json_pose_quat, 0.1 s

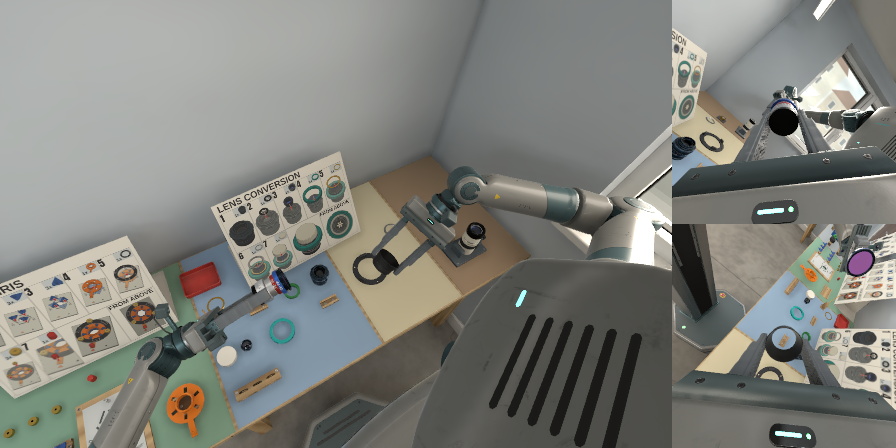R 412 -211 255, 0 68 -73, 86 38 35, 62. L 452 93 308, 0 -97 25, -55 21 81, 50. Base. Camera 123 120 1004, 49 -30 -82, -49 -87 3
{"right": {"position": [0.412, -0.211, 0.255], "rotation": [0.178, -0.460, -0.810, -0.318], "gripper": 0.062}, "left": {"position": [0.452, 0.093, 0.308], "rotation": [0.758, 0.585, -0.175, 0.228], "gripper": 0.050}, "base": [0.000, 0.000, 0.000]}

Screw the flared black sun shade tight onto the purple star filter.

{"right": {"position": [0.431, -0.140, 0.299], "rotation": [0.139, -0.242, -0.833, -0.477], "gripper": 0.051}, "left": {"position": [0.453, 0.094, 0.308], "rotation": [0.769, 0.590, -0.153, 0.196], "gripper": 0.039}}
